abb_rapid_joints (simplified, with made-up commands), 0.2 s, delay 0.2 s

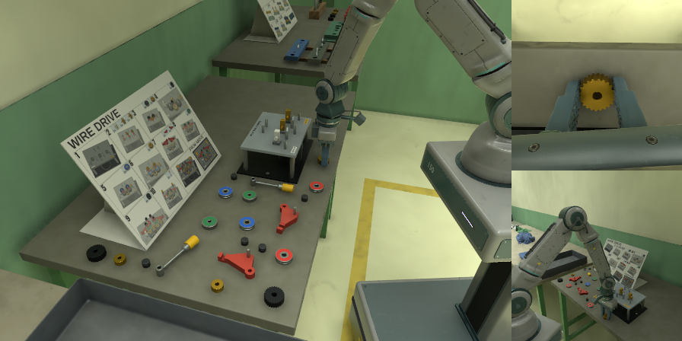R joints 22 41 -12 121 22 21 -38, 414 -227 16, -1 0 -100, 24 97 0, 32. Torso joints 540. Base. Camera 654 746 677, -3 -81 -58, -100 4 -1
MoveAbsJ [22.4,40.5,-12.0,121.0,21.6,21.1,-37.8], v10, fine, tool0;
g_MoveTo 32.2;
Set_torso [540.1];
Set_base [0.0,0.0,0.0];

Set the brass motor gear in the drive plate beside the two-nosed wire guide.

MoveAbsJ [17.9,32.1,-17.4,120.5,18.0,30.5,-33.1], v300, fine, tool0;
g_MoveTo 0.0;
